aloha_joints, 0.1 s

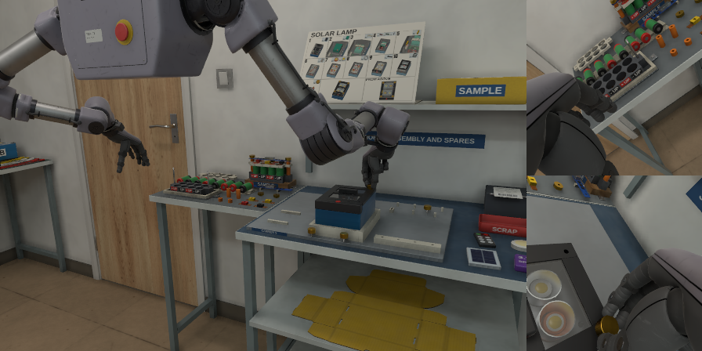R joints 13 28 87 50 -71 -39, 521 -395 129, -1 -1 -100, 81 59 -1, 14, tips 14 33 124, 22 63 125, 5 61 125, -11 40 61, -27 38 55. L joints -53 52 136 1 -46 51, 275 360 178, 0 0 -100, -100 0 0, 96, tips 15 12 123, 26 -105 124, 5 -106 125, -16 -106 122, -40 -102 103. Torso joints 569. Base. Camera -676 -678 451, 85 47 -23, 48 -88 -3
[-0.918, 0.900, 2.369, 0.009, -0.803, 0.893, 1.00, 0.015, 0.012, 0.123, 0.026, -0.105, 0.124, 0.005, -0.106, 0.125, -0.016, -0.106, 0.122, -0.040, -0.102, 0.103, 0.223, 0.493, 1.513, 0.878, -1.241, -0.687, 0.14, 0.014, 0.033, 0.124, 0.022, 0.063, 0.125, 0.005, 0.061, 0.125, -0.011, 0.040, 0.061, -0.027, 0.038, 0.055, 0.569, 0.000, 0.000, 0.000]

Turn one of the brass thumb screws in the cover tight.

[-0.923, 0.908, 2.367, 0.002, -0.798, 0.906, 1.00, 0.015, 0.012, 0.123, 0.026, -0.105, 0.124, 0.005, -0.106, 0.125, -0.016, -0.106, 0.122, -0.040, -0.102, 0.103, 0.119, 0.387, 1.643, 0.452, -1.114, -0.103, 0.00, 0.017, 0.050, 0.118, 0.021, 0.054, 0.122, 0.005, 0.051, 0.122, -0.011, 0.040, 0.058, -0.027, 0.038, 0.053, 0.569, 0.000, 0.000, 0.000]
